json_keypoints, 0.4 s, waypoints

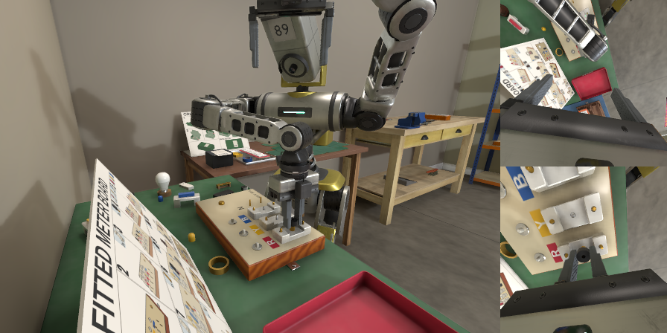R 386 107 879, -1 0 -100, -84 53 1, 22. L 449 111 1237, 0 1 -100, -42 91 1, 110. Base. Camera 895 288 1183, -82 -48 -29, -50 86 -2
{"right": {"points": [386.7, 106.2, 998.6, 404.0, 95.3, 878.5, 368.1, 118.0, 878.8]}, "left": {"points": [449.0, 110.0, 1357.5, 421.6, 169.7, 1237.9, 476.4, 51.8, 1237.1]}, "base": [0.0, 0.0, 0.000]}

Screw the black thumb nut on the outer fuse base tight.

{"right": {"points": [386.1, 105.9, 998.7, 387.6, 96.7, 878.6, 384.4, 116.4, 878.7]}}
